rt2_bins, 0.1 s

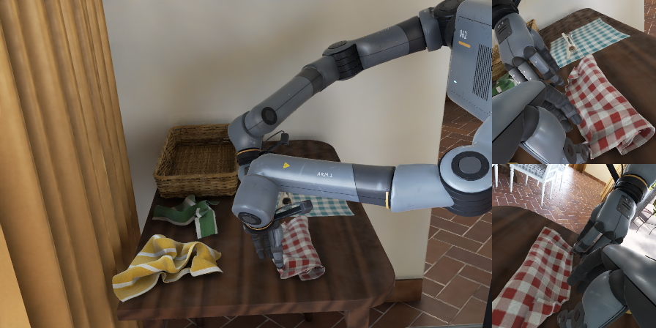R 588 36 57, -19 0 -98, 10 99 -2, 36, tips 17 21 124, 26 74 124, 6 73 125, -15 74 121. L 579 172 43, -20 1 -98, -10 99 3, 28, tips 17 -24 123, 25 -69 125, 6 -68 124, -15 -69 121. Base. Camera 647 1064 648, -1 -92 -40, -100 3 -4

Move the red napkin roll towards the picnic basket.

0 127 129 131 127 125 118 97 128 128 128 128 128 128 128 129 128 128 128 128 128 129 133 128 128 130 181 128 128 128 128 128 128 128 128 128 128 128 128 128 128 128
